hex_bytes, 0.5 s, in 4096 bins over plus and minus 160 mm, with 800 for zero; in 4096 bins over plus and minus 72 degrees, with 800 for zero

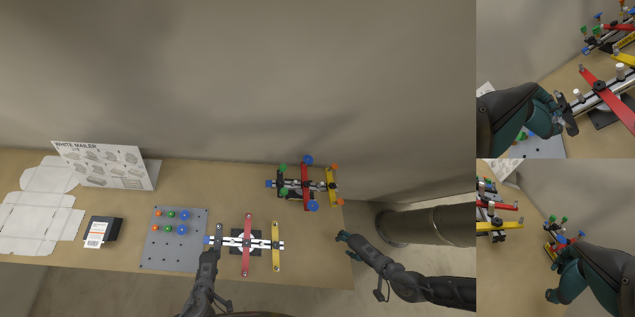R 427 783 -42, 0 100 1, -42 -1 91, 38, tips 15 20 124, 24 73 126, 6 74 125, -10 40 66. L -95 795 -93, -1 100 0, 2 0 -100, 10, tips 14 -34 124, 24 -60 125, 6 -58 126, -10 -41 61. Base. Camera 1836, 0 92 40, 100 0 0

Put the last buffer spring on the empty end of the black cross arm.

8008008008008008009AE80080080080080080080080080080080080080F7BB8BF80080E801FFF800800800800800800800800800800800800800800800
